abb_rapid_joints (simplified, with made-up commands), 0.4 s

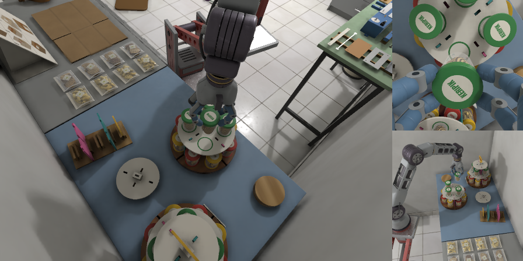R joints 44 29 84 0 67 -107, 726 -418 1068, 0 -1 -100, 45 89 -1, 41, tips 19 -29 146, 18 28 146, -18 28 146, -18 -28 146. Torso joints 399. Base. Camera 970 -628 1543, -41 28 -87, 47 88 7
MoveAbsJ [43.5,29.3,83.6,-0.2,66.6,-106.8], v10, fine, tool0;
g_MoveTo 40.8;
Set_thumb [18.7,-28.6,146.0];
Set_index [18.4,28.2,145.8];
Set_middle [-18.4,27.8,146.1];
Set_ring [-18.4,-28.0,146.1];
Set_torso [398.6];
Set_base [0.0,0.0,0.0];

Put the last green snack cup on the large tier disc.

MoveAbsJ [43.2,29.8,84.5,0.1,65.1,-106.7], v30, fine, tool0;
g_MoveTo 26.4;
Set_thumb [18.4,-19.6,143.4];
Set_index [18.4,14.8,142.4];
Set_middle [-18.4,14.1,142.6];
Set_ring [-18.4,-14.4,142.6];
Set_base [-0.1,0.1,0.0];
